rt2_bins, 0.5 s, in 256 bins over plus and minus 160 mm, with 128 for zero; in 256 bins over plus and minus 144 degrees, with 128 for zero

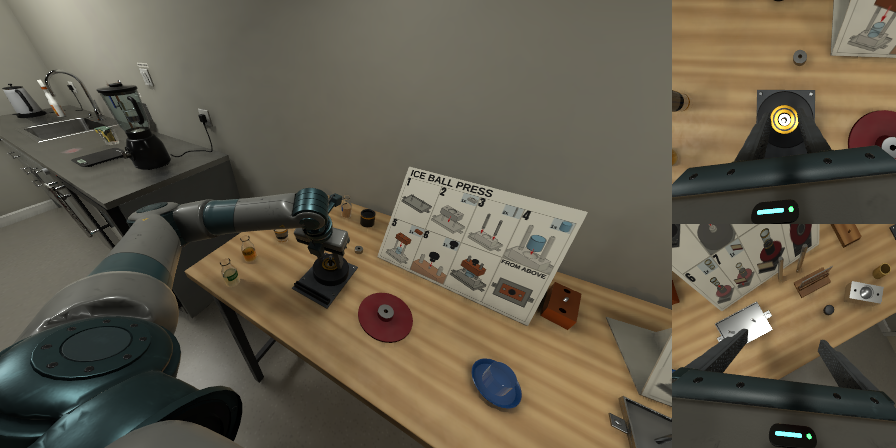R 427 -504 212, 28 -20 -94, -59 -81 0, 128. L 542 336 51, 35 6 -94, 16 -99 0, 47. Base. Head 33 38. Camera 126 47 579, 66 43 -61, 54 -84 0

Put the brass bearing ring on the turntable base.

0 128 128 128 128 128 128 0 128 128 127 128 128 128 95 128 128 128 128 128
